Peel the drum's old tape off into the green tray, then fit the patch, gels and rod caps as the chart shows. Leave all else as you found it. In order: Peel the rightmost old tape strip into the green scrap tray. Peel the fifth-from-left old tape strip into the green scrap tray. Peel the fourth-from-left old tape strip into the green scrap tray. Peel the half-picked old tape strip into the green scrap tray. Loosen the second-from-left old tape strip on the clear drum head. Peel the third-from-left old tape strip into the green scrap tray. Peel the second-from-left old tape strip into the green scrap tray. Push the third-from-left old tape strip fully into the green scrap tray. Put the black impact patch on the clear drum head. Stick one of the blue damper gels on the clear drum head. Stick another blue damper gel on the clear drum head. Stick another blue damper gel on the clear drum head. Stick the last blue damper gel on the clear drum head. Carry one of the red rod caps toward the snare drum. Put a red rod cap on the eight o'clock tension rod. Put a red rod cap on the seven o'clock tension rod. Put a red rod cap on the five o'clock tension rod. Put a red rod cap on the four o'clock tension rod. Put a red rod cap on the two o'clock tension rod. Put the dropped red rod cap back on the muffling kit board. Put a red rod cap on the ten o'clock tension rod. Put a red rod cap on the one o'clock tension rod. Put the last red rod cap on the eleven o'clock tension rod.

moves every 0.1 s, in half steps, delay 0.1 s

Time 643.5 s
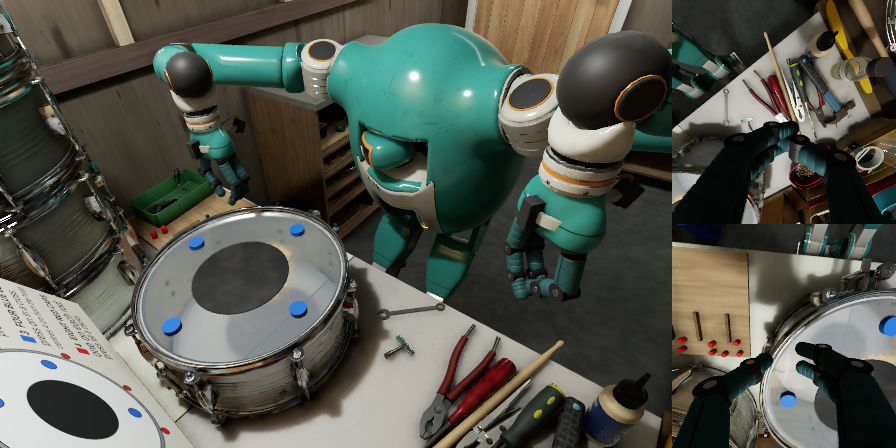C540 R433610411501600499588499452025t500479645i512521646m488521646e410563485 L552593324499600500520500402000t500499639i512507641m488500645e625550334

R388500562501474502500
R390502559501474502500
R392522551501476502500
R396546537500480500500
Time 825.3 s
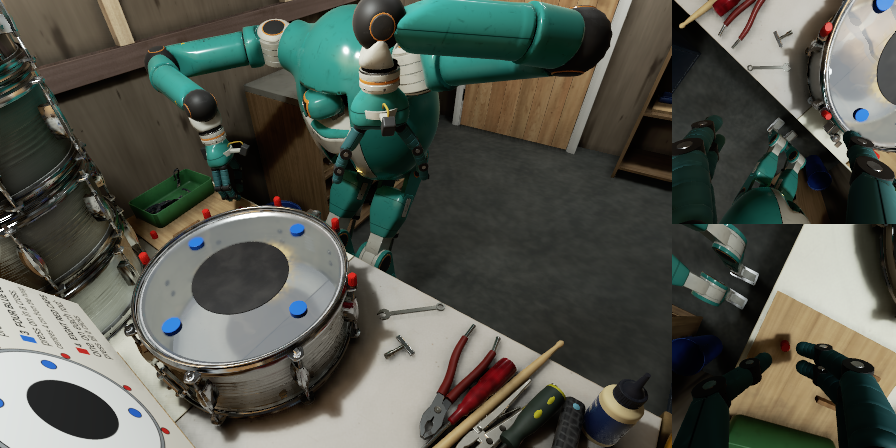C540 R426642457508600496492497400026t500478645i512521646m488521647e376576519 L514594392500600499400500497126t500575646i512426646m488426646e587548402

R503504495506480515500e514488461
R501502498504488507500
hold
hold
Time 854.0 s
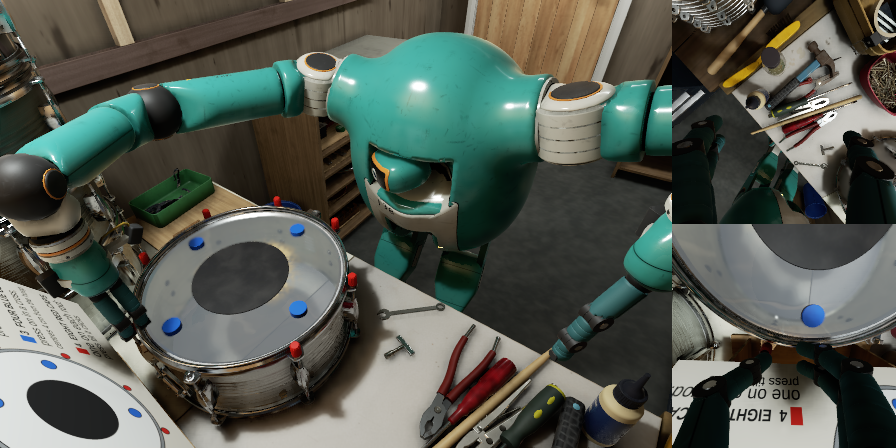C540 R417614334500600500583500445026t500478645i512521647m488521646e417565409 L570593308500600499402500482126t500575646i512426646m488426646e641548329

hold
R502514499502500499500
Rt500499501
hold
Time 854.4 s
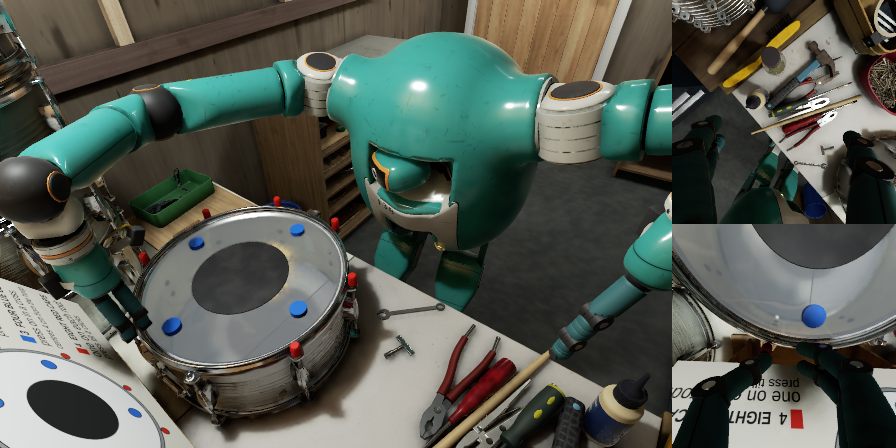C540 R417614334499600500583501445026t500479645i512521647m488521646e417566408 L571594308500600499402500482126t500575646i512426646m488426646e641548329

Rt500499501
hold
R500510500t500498501
R500496500
R501478504t500498502
R502458529t500499501
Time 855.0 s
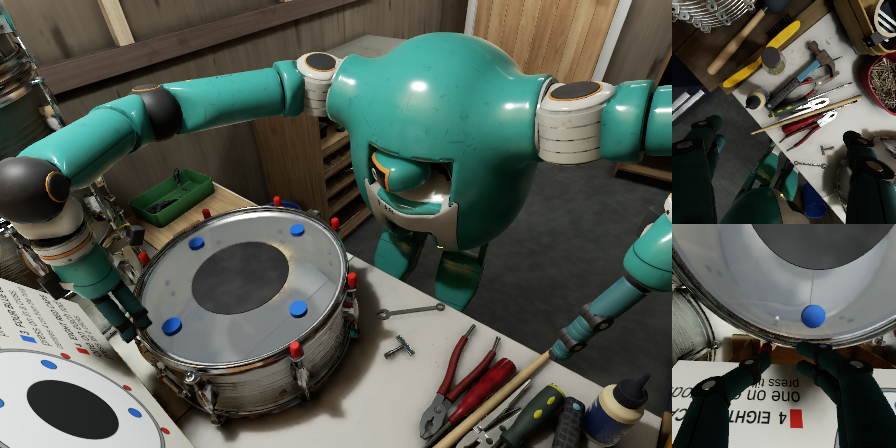C540 R417613334500600501583501445027t500477646i512521647m488521646e417566408 L570594308500600500402500482126t500575646i512426646m488426646e641548329

R502454560t500501500e475472559
R499472594
R501494618500500500500t500501499
R502504628
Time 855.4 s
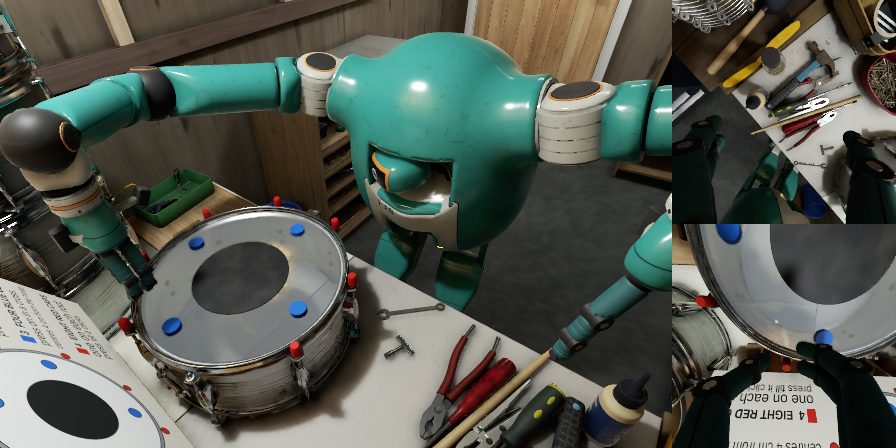C540 R417606349500600500583500445027t500477646i512521647m488521646e412561420 L571593308500600499402500482126t500575646i512426646m488426646e641548329

R502502628
R502502628
R498504629
R492506631502498499500
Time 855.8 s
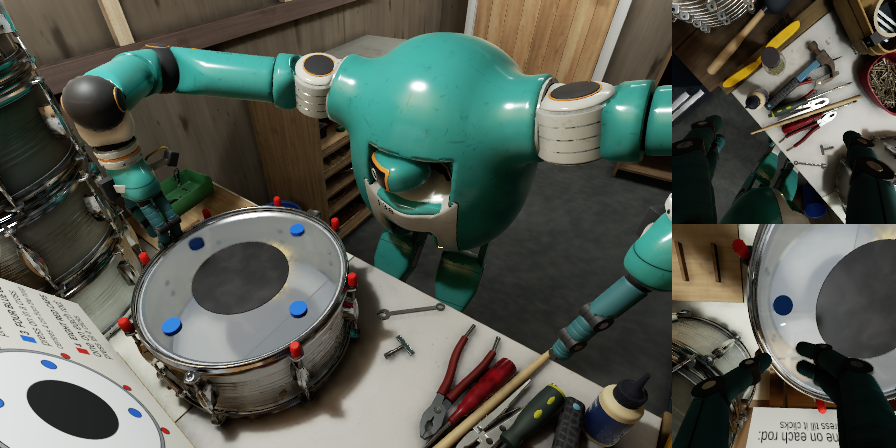C540 R417607378500600499583500445026t500478645i512521647m488521646e408559449 L570593308500600500402500482126t500575646i512426646m488426646e641548329

R487506628502496499500
R483508625502494499500
R479510626502492499500
R474512625500492500500e578454611
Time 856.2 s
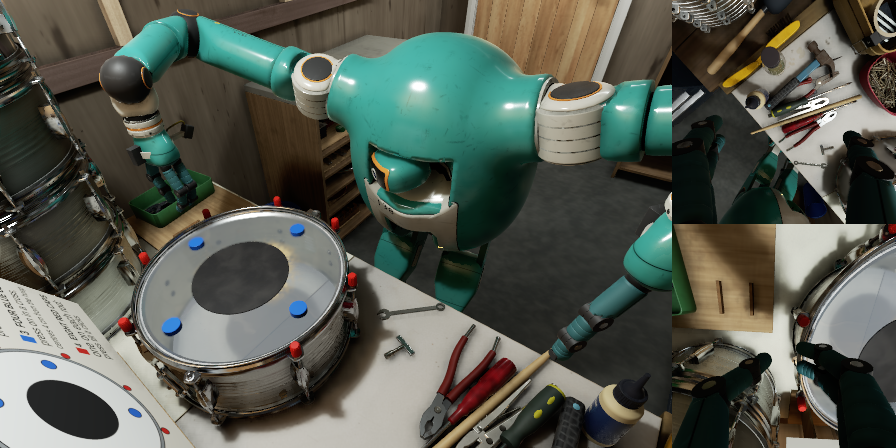C540 R414609406500600500585500448026t500478645i512521647m488521646e416549478 L570593308500600500402500482126t500575646i512426646m488426646e641548329

R472512624500492500500
R469518623500494500500
R465526622502496499500
R462532618
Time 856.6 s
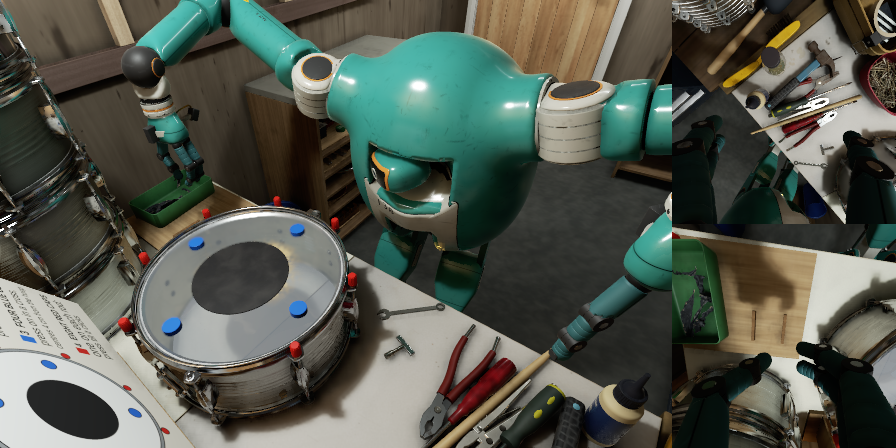C540 R408613433500600499588500452026t500478645i512521647m488521646e435540500 L570593308500600499402500482126t500575646i512426646m488426646e641548329

R459536615
R457538614
R457538614e536504525
R457538616
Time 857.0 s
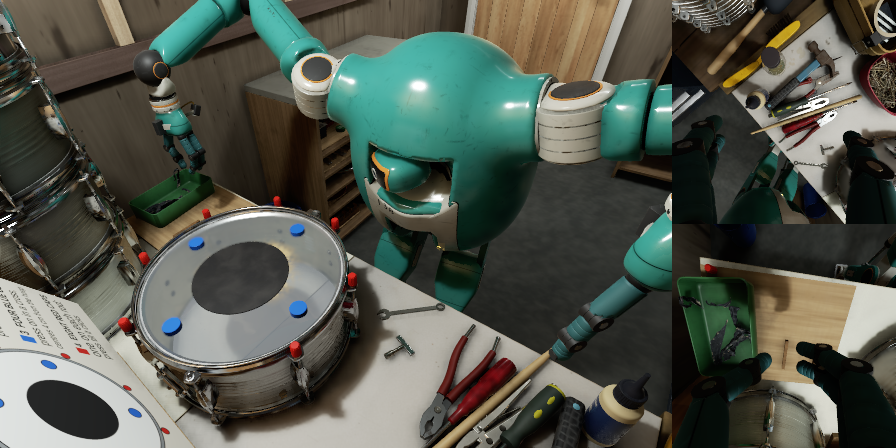C540 R400621459501600499588499452026t500478645i512521647m488521646e448537508 L570593308500600499402500482126t500575646i512426646m488426646e641548329

R457538616
R459538615e507500504
R460538613
R464536603
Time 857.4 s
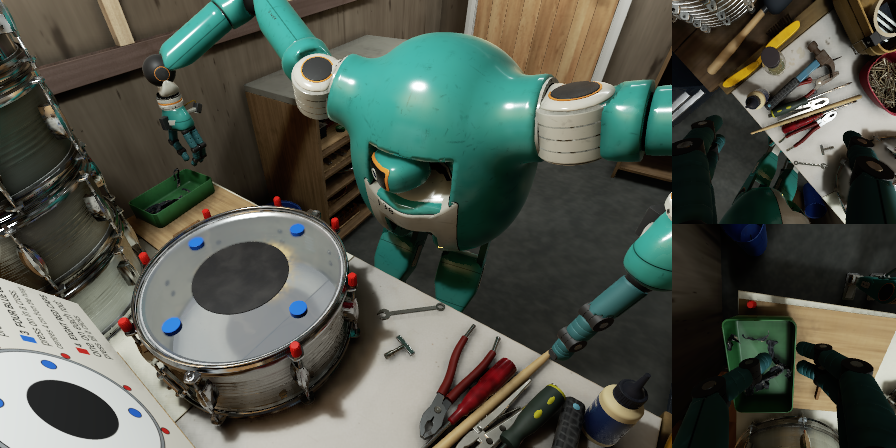C540 R391629484501600500588499452026t500478645i512521647m488521646e453538512 L570593308500600499402500482126t500575646i512426646m488426646e641548329

R468532588501500502500e486506494
R480532555e482500488
R490532524
R495520505
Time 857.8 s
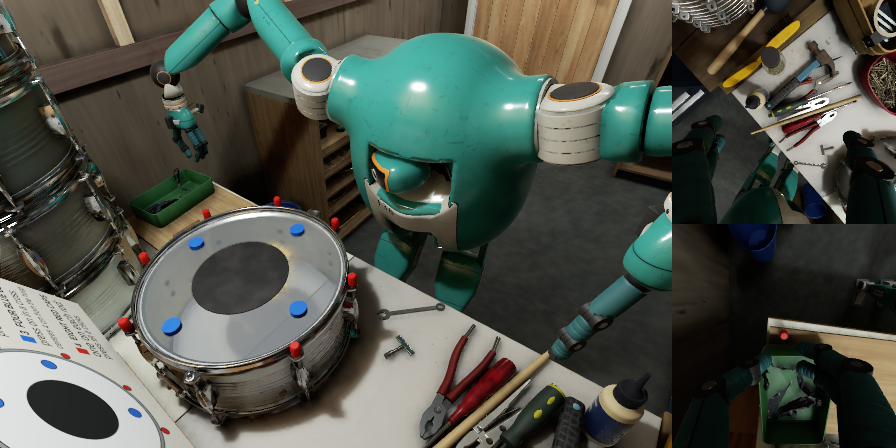C540 R385637500501600499588499452026t500478645i512521647m488521646e450540511 L570593308500600499402500482126t500575646i512426646m488426646e641548329

hold
hold
hold
hold
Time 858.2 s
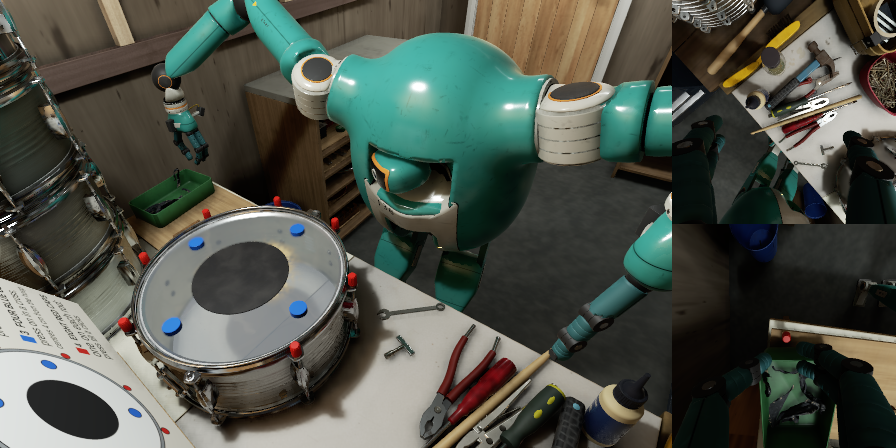C540 R385639500500600500588499452026t500478645i512521647m488521646e448541511 L570593308500600499402500482126t500575646i512426646m488426646e641548329

R500514500500494500500
R502530499500490500500
R502540499500486500500
R502544499501484502500
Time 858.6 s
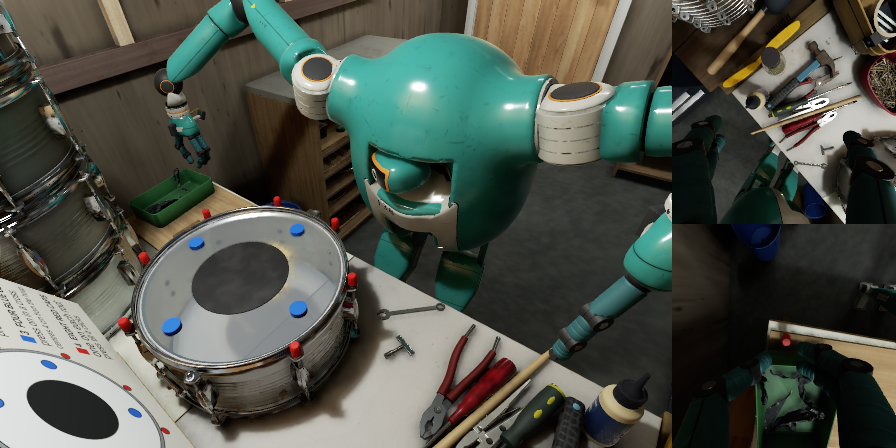C540 R385644500500600500591499459026t500478645i512521647m488521646e446543510 L570593308500600499402500482126t500575646i512426646m488426646e641548329

R502536499501490502500
R502526499500496500500
R500520500
R500520500
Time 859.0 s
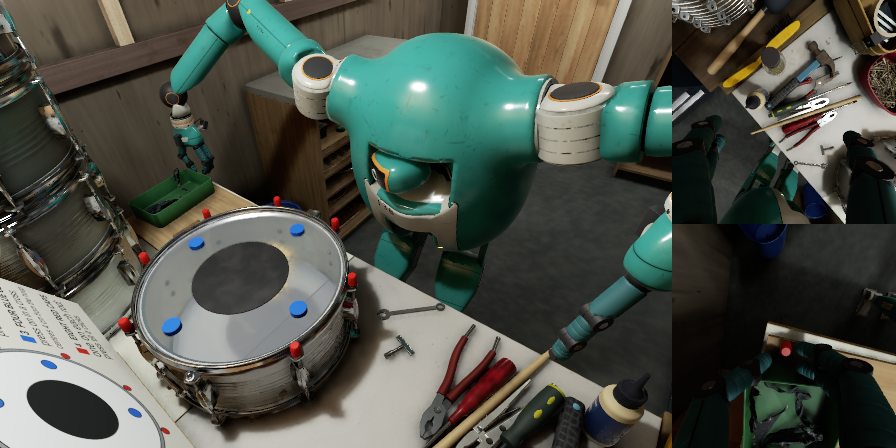C540 R385650500500600500593500463026t500478645i512521647m488521646e444545510 L570593308500600499402500482126t500575646i512426646m488426646e641548329

R500520500
R500518500
R500510500
hold
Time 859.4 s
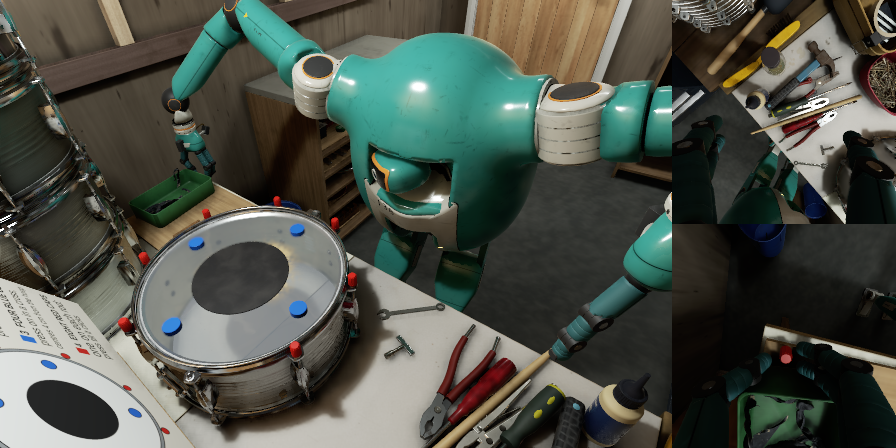C540 R385654500500600500593500463026t500478645i512521647m488521646e442547509 L570593308500600499402500482126t500575646i512426646m488426646e641548329

hold
R499500502t500504500i500495500m500496500
Rt500505500
R499500502i500494500m500496500
Rt500505500i500494500m500495500
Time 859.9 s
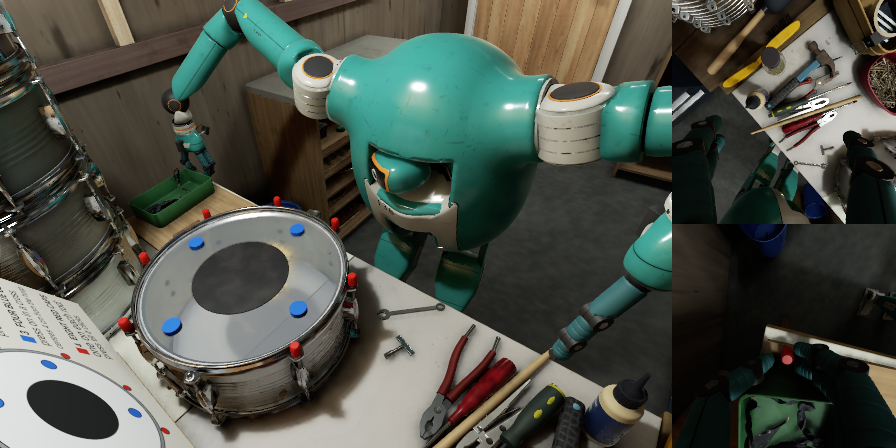C540 R385654501500600500593500463019t500481645i512517647m488518646e442547509 L570593308500600499402500482126t500575646i512426646m488426646e641548329

Rt500505500i500494500
Rt500505500i500494500m500495500
Rt500505500i500494500m500495500
Rt500505500i500494500m500495500
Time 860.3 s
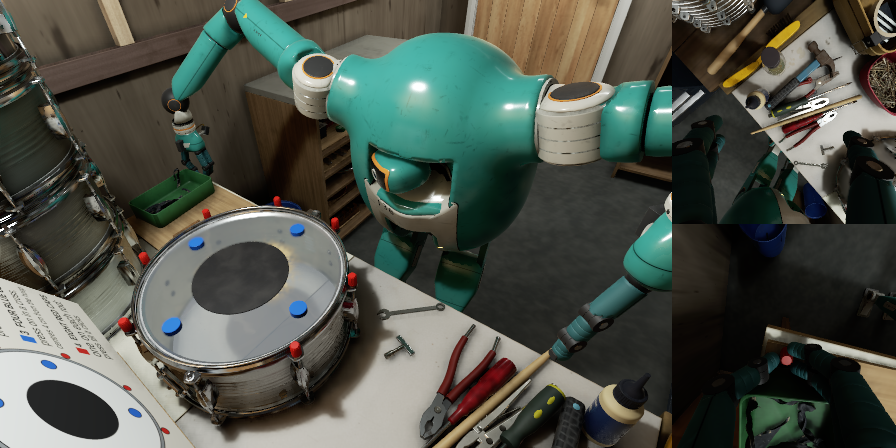C540 R385654501500600500593500463007t500487646i512510647m488513647e442547509 L570593308500600499402500482126t500575646i512426646m488426646e641548329

Rt500499500i500494500m500501500
Rt500504498i500497498m500497498
Rt500508496i500495497m500494497
hold
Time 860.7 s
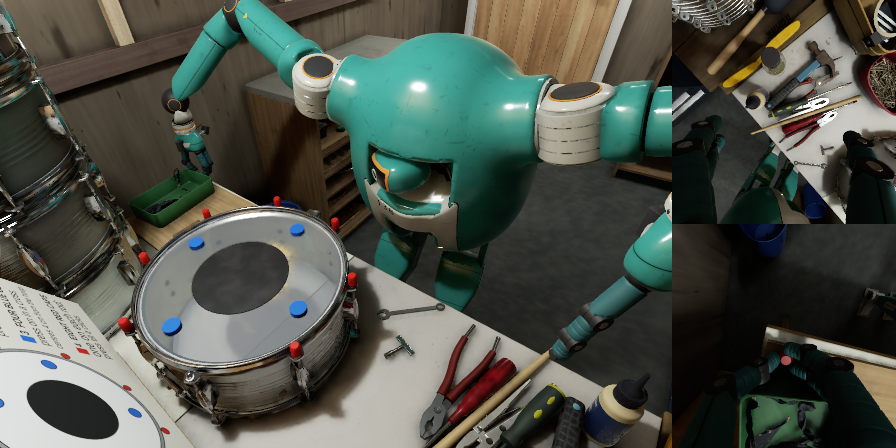C540 R385654501500600500593500463005t500487646i512508647m488512646e442547509 L570593308500600499402500482126t500575646i512426646m488426646e641548329

hold
R500486500m500494498
R500468500
R500448500
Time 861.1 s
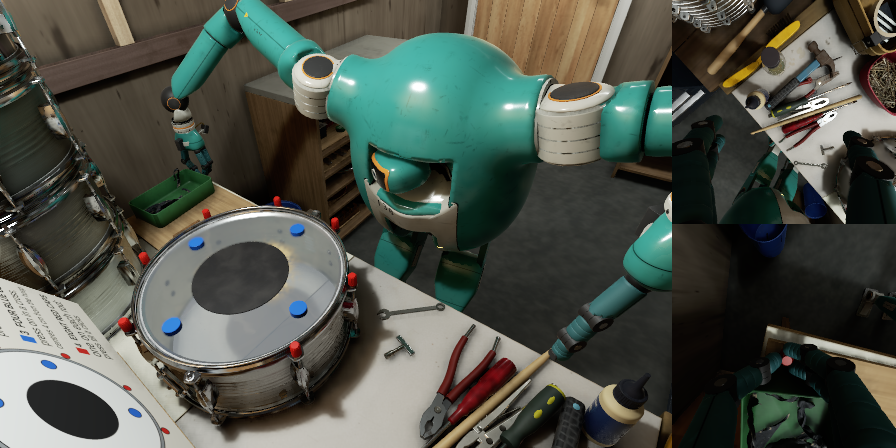C540 R385652501500600500593500463004t500489645i512507646m488512646e443546509 L570593308500600499402500482126t500575646i512426646m488426646e641548329

R501430496
R508414477
R516408454500504500500t500508497i500495498m500493498
R528426420500508500500
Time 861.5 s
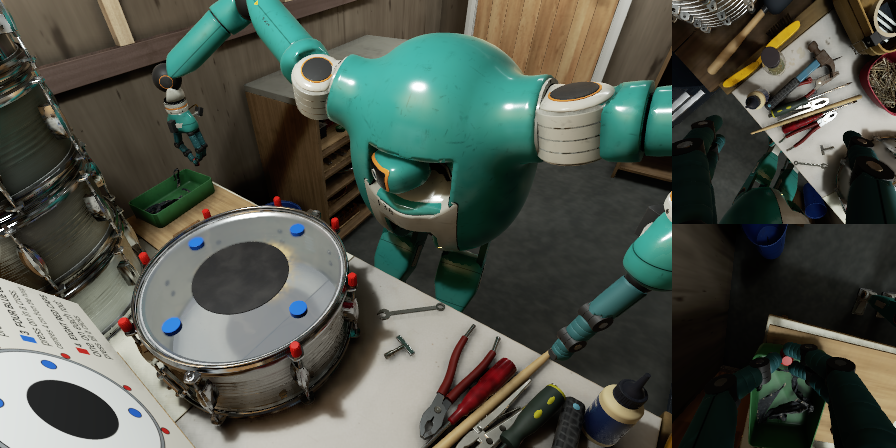C540 R386636497500600500593500463003t500489645i512507646m488512646e449541511 L570593308500600499402500482126t500575646i512426646m488426646e641548329

R538448390499512498500t500509496i500493497m500492497e509458481
R543460376499512498500e498458471
R542462374499512498500t500509496
R543462376
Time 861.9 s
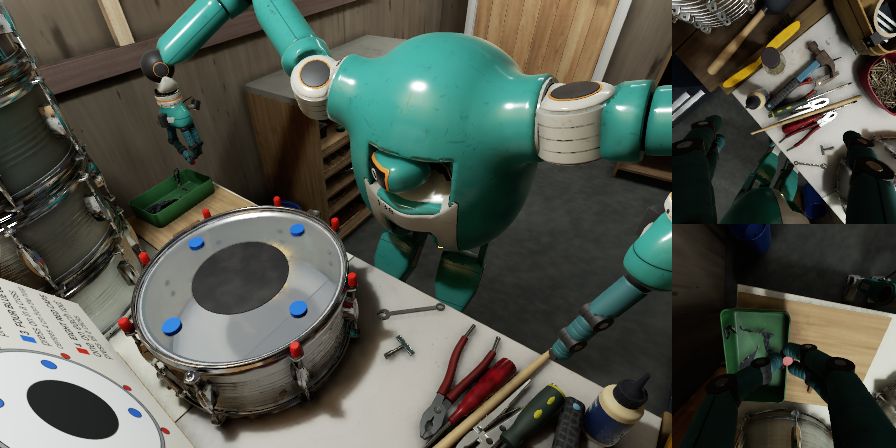C540 R394624474500600501589501455002t500490645i512507646m488511646e453531507 L570594308500600499402500482126t500575646i512426646m488426646e641548329

R545460378
R545462378
R545464378
R545466376
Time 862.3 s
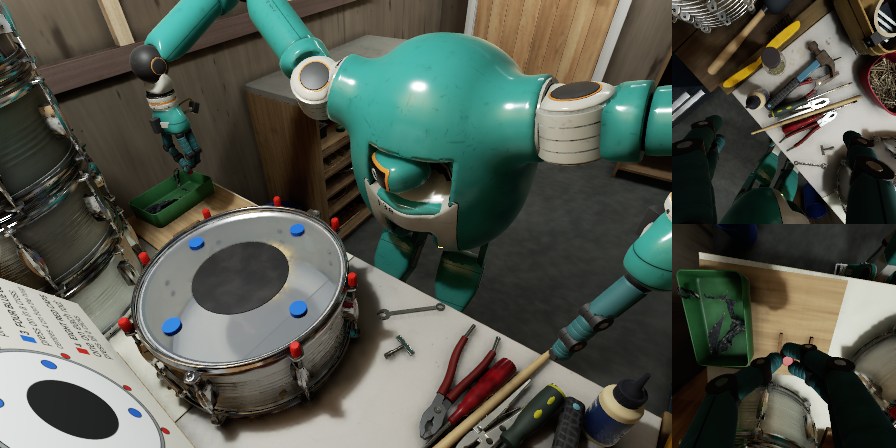C540 R404615447500600501588501453002t500490645i512507646m488511646e448529502 L570593308500600499402500482126t500575646i512426646m488426646e641548329

R542468374
R535476370499502498500e407550442
R530484367e394572425
R526490368e393594405
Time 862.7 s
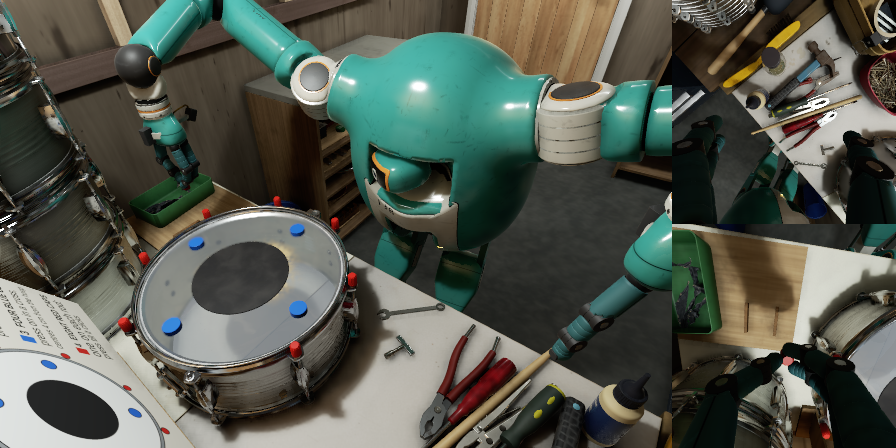C540 R412609419500600501588501453002t500490645i512507646m488511646e432535492 L571593308500600499402500482126t500575646i512426646m488426646e641548329

R528492370e400610384
R530492367e419606365
R534494366498502499500e445590351
R539502369e471570350
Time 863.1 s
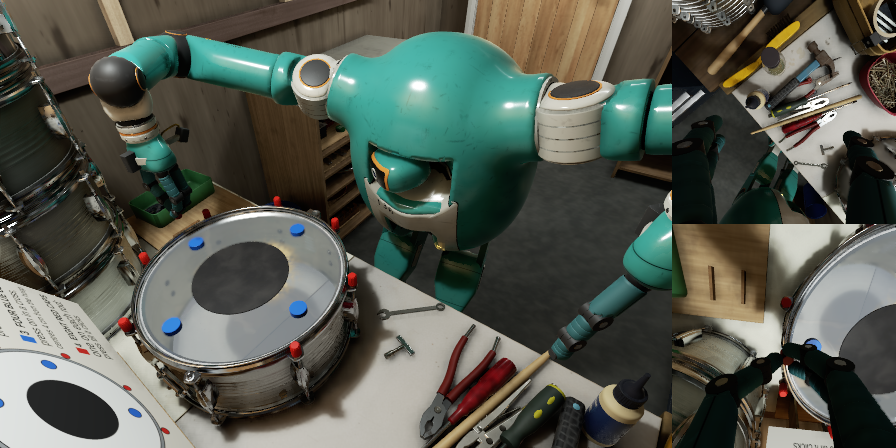C540 R418606390500600500588500452002t500490644i512507646m488512646e411557467 L570593308500600499402500482126t500575646i512426646m488426646e641548329

R543502370e493542353
R544502372500502500500t500508497m500493498e511514358
R546504371t500509496m500492497e524492369
R545504369498502501500e536490374
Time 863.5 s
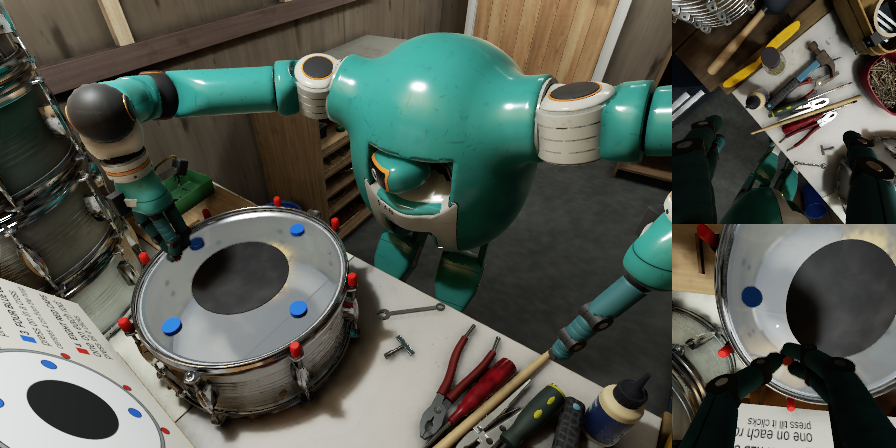C540 R427606361500600501587500451002t500490645i512507646m488512646e408567435 L570593308500600499402500482126t500575646i512426646m488426646e641548329

R544504372498502501500i500493497e546500380
R544506372498502499500e558502378
R542504374498502499500
R537504386498502501500
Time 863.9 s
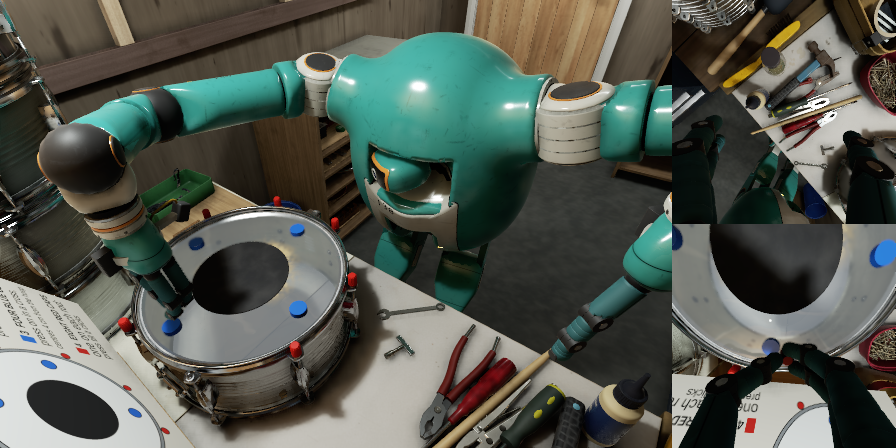C540 R437607333501600501586500449002t500490645i512506646m488512646e418566407 L570594308500600499402500482126t500575646i512426646m488426646e641548329

R532506404498502501500
R523516432
R512524459
R503530482t500507497i500494497m500493497
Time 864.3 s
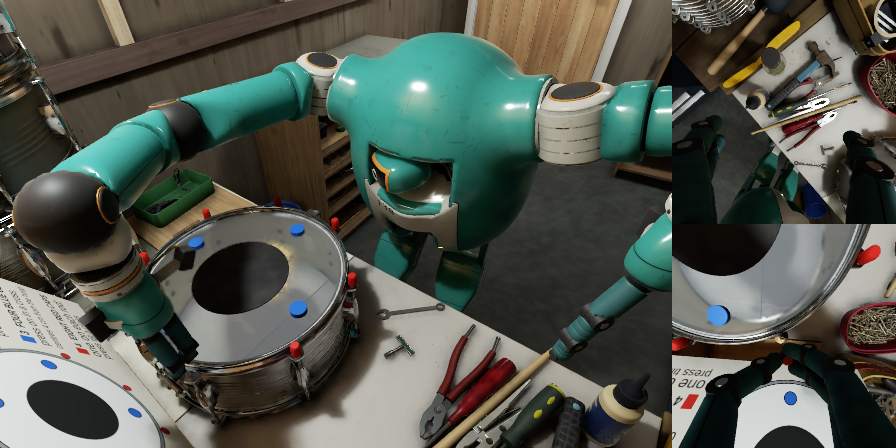C540 R443610314500600501585500448002t500490645i512506646m488512646e435566386 L570594308500600499402500482126t500575646i512426646m488426646e641548329

R498530494t500506498i500496498m500494498
R499520498498500501500
R500506500
hold
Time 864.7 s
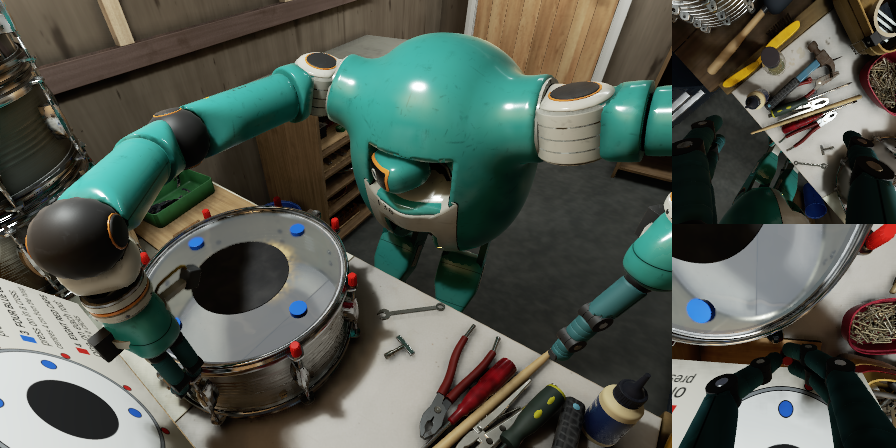C540 R443614313500600500585500448002t500490645i512507646m488512646e435568386 L570593308500600499402500482126t500575646i512426646m488426646e641548329

hold
R498500509498500499500
R495500518495500497500
R494500522493502498500
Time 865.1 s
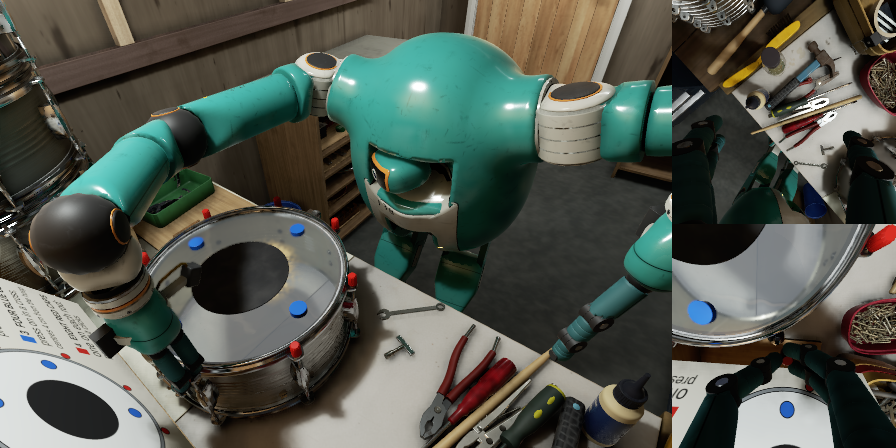C540 R443614315501600498585498448002t500490645i512507646m488512646e432569389 L570594308500600499402500482126t500575646i512426646m488426646e641548329

R495502520493500498500
R497504513
R498508507499500498500
R499508502
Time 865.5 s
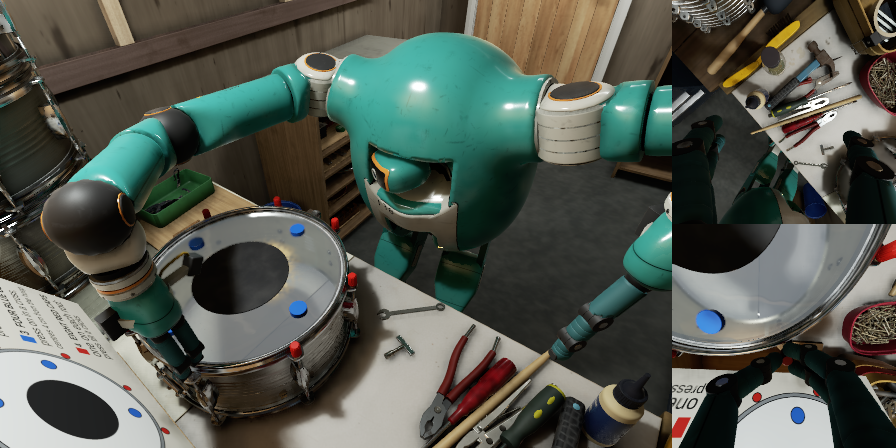C540 R442614318502600495585496448002t500490645i512507646m488512646e428570393 L570593308500600499402500482126t500575646i512426646m488426646e641548329

R500506500
R500506500
R500508500
hold
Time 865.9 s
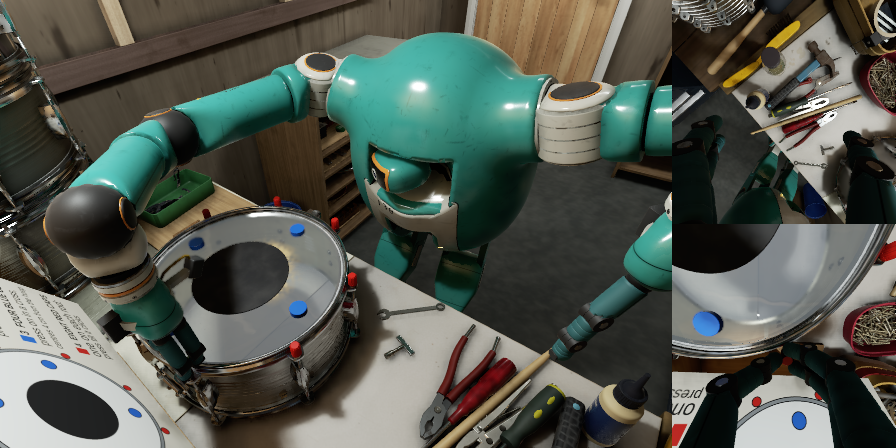C540 R442616318502600495585495448002t500490645i512507646m488512646e427571394 L570593308500600499402500482126t500575646i512426646m488426646e641548329

hold
hold
R498502501t500511495i500491496m500490496
R498504501t500514493i500489495m500488495
Rt500508496i500495497m500493497
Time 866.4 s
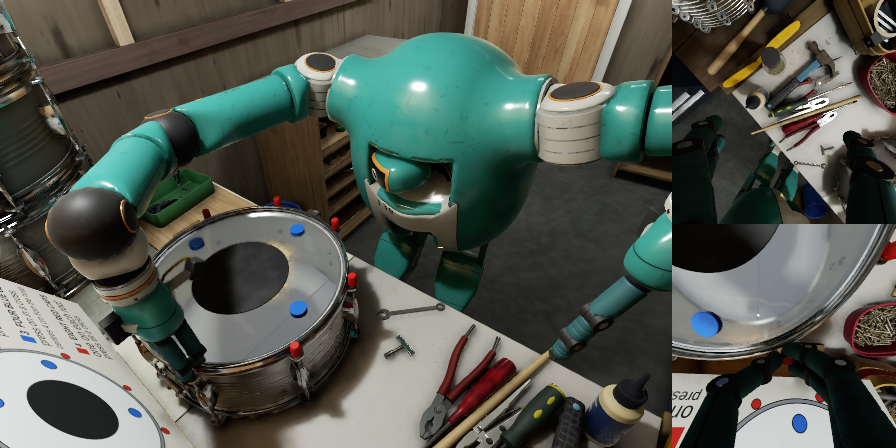C540 R442616318502600495585495448002t500490645i512506646m488512646e427571394 L570593308500600499402500482126t500575646i512426646m488426646e641548329

Rt500496499i500506500m500502499
Rt500488501i500514501m500509500
Rt500487501i500515501m500509500
Ri500514501m500508500
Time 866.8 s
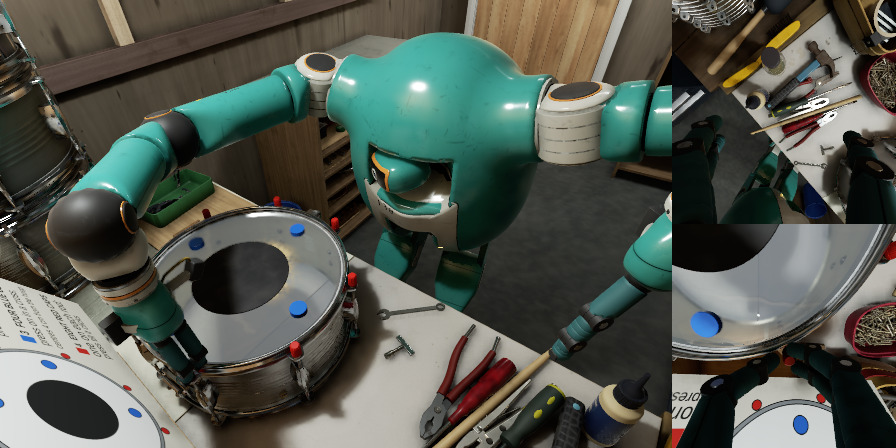C540 R442617318502600495585496448014t500484645i512513646m488517646e427572394 L570593308500600499402500482126t500575646i512426646m488426646e641548329

Rt500496500i500507500
Rt500499500i500501500m500501500
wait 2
R500498500i500499500
R501484498505500503500
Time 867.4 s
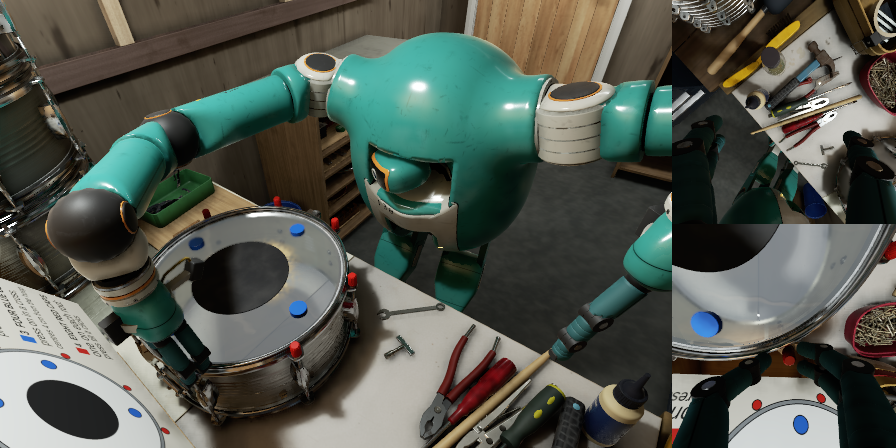C540 R442617318502600495585496448027t500478645i512522646m488522646e427572394 L570593308500600499402500482126t500575646i512426646m488426646e641548329

R505472495509500504500
R520478484507500502500
R532492474504500501500
R527504478
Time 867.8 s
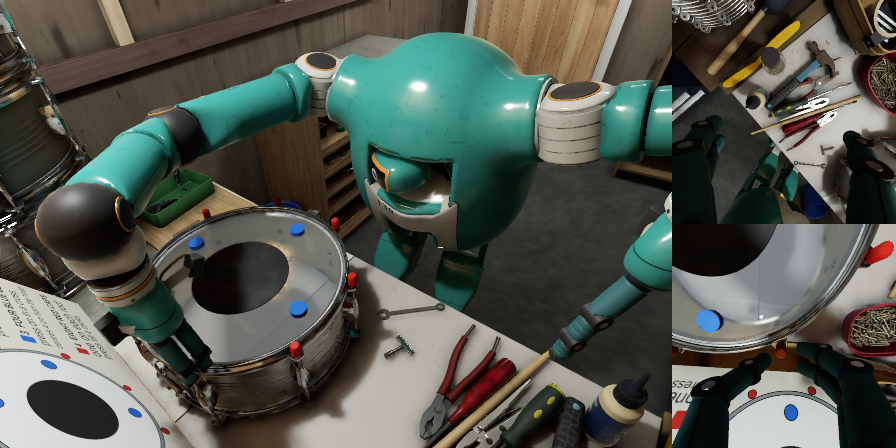C540 R445612315501600500585499448027t500478645i512521646m488521646e431569390 L570593308500600499402500482126t500575646i512426646m488426646e641548329

R514510490
R503516497e500500500
R500516500
R502516499
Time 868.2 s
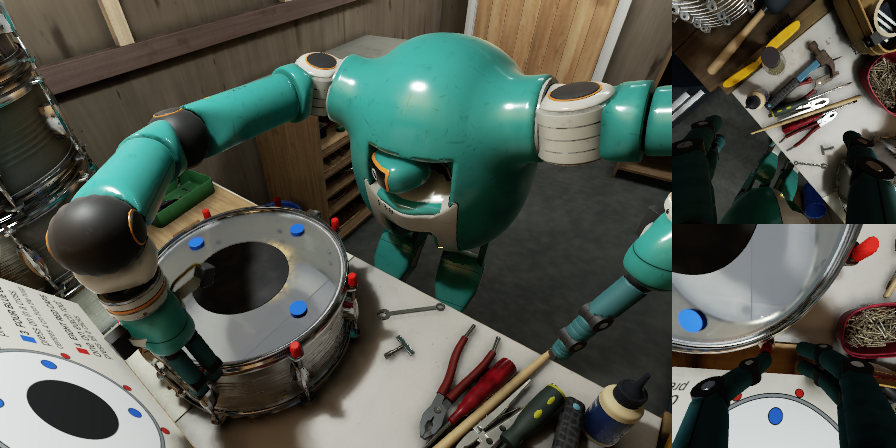C540 R448614313500600500585500448026t500478645i512521646m488521646e435568386 L570593309500600499402500482126t500575646i512426646m488426646e641548329

hold
Rt500500501
hold
hold
R500496500t500500501
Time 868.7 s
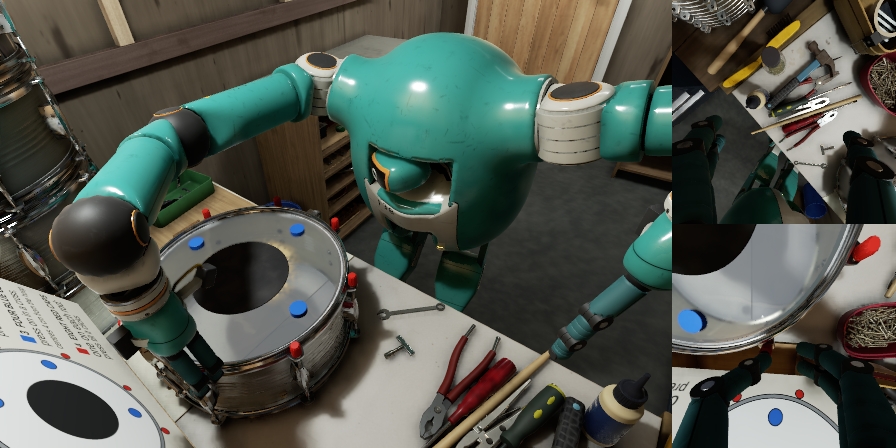C540 R448614313499600500585501448026t500478645i512521646m488521646e435568386 L571593309500600499402500482126t500575646i512426646m488426646e641548329

R499478502t500494502i500505500m500505500
R491454521t500485501i500514500m500514500
R484442546t500484500i500516500m500516500
R470448579e439468571
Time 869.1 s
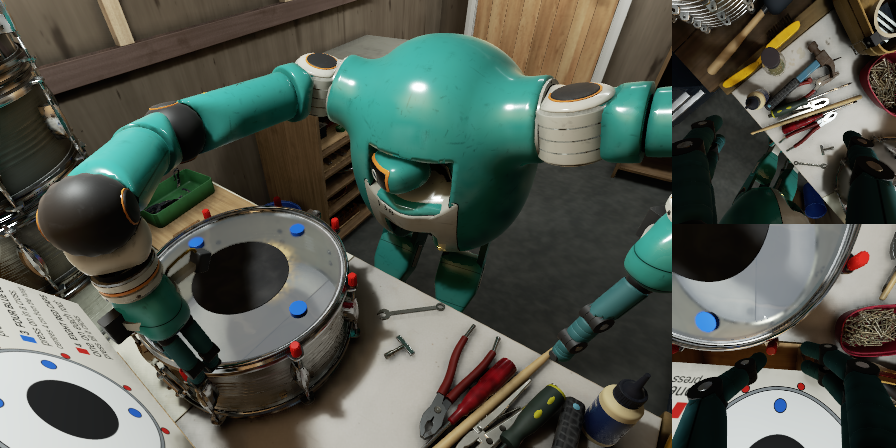C540 R447608316500600500585500448043t500469646i512529647m488529646e434566388 L571594308500600499402500482126t500575646i512426646m488426646e641548329

R462462602500500500500m500506500e427468590
R458468613e431470602
R460472617e440470608
R460470617e450472613
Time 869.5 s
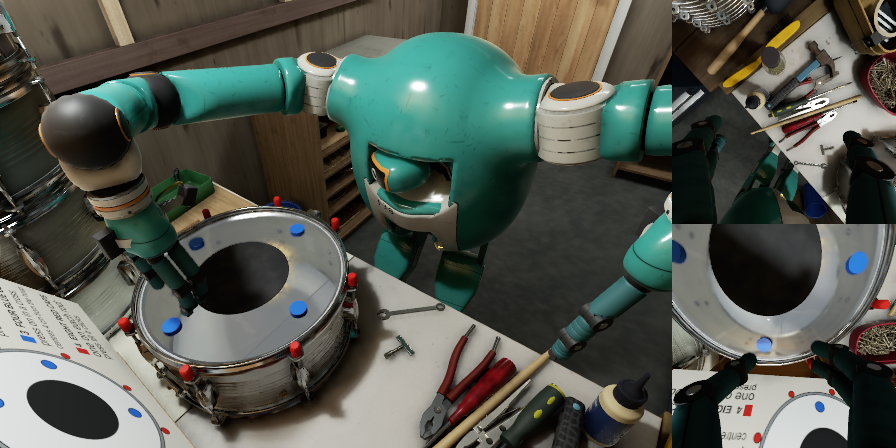C540 R439599339500600499585500448060t500461646i512538646m488538646e419560406 L570594308500600500402500482126t500575646i512426646m488426646e641548329

R458470617e460478613
R457470616502500499500e471480614
R459470615
R459468615
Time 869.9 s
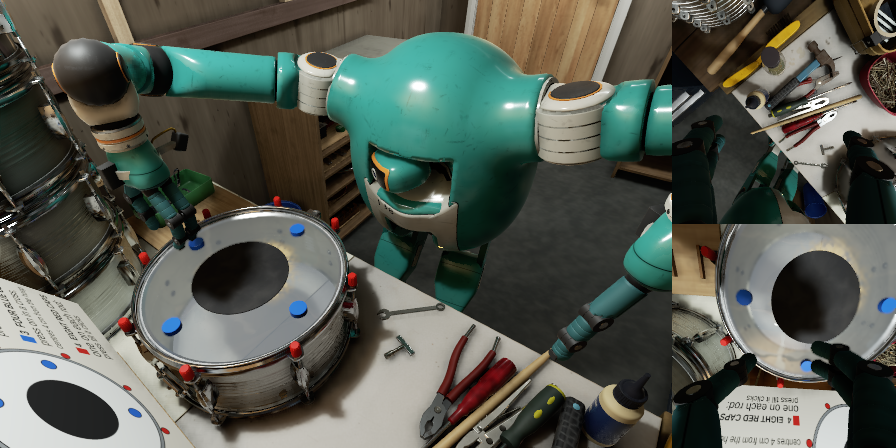C540 R430592364500600499585500448060t500461646i512538646m488538646e411554432 L570593308500600499402500482126t500575646i512426646m488426646e641548329

R457470616502498499500
R458470613
R460470613
R464472603
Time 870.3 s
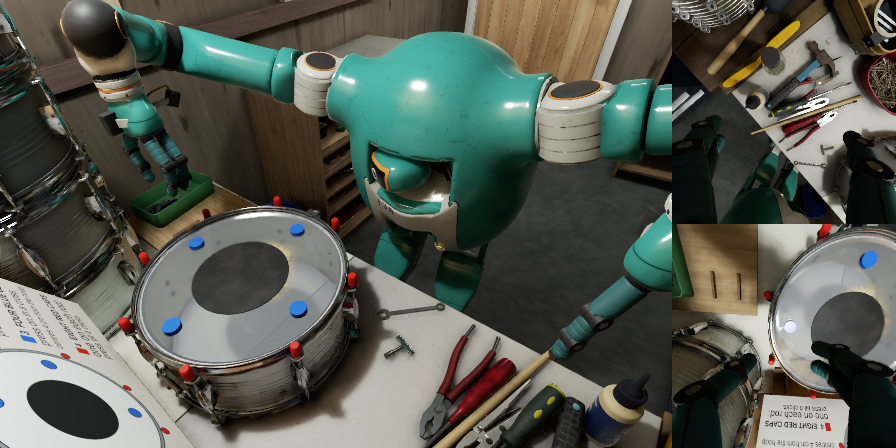C540 R419585392500600499586500448060t500461646i512538646m488538646e412549464 L570593308500600500402500482126t500575646i512426646m488426646e641548329

R468478588
R476484563
R484488542
R493494521
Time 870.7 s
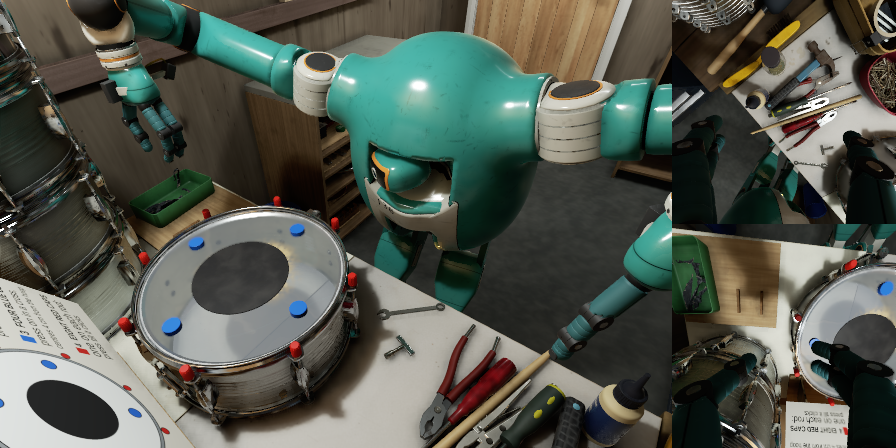C540 R414581406501600500586499448060t500461646i512538646m488538646e417547477 L570593308500600499402500482126t500575646i512426646m488426646e641548329

hold
hold
hold
hold
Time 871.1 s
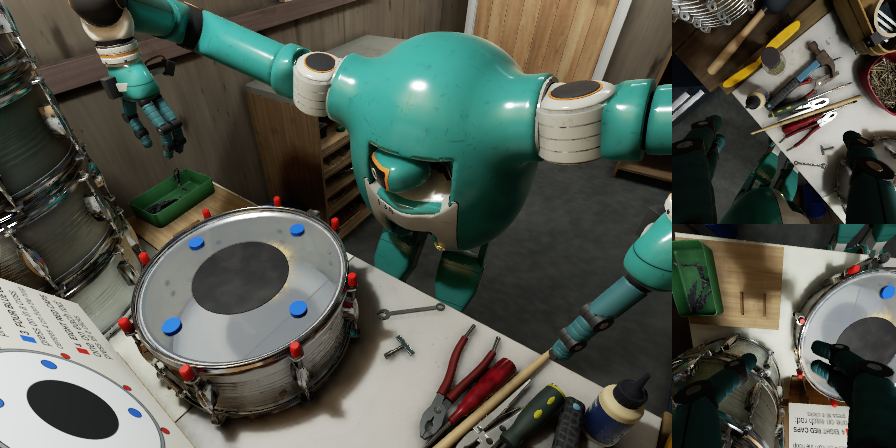C540 R414581408501600500586500448060t500461646i512538646m488538646e418546479 L570593308500600499402500482126t500575646i512426646m488426646e641548329

hold
hold
hold
hold
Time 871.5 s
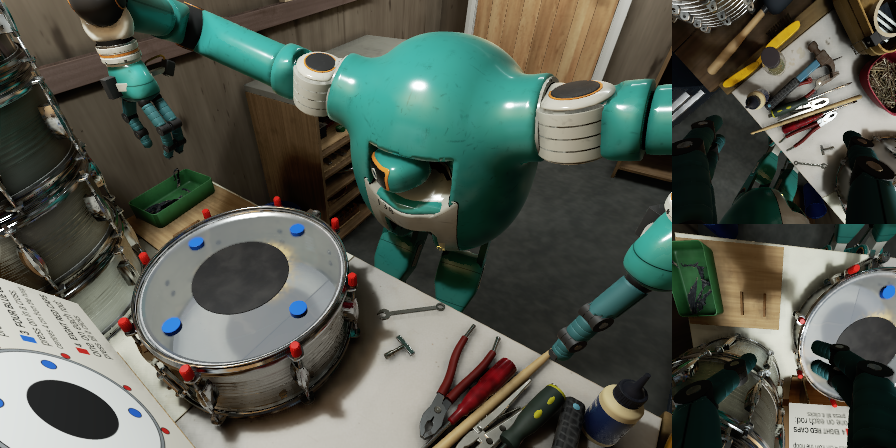C540 R414581408501600500586500448060t500461646i512538646m488538646e418546479 L570593308500600499402500482126t500575646i512426646m488426646e641548329

hold
hold
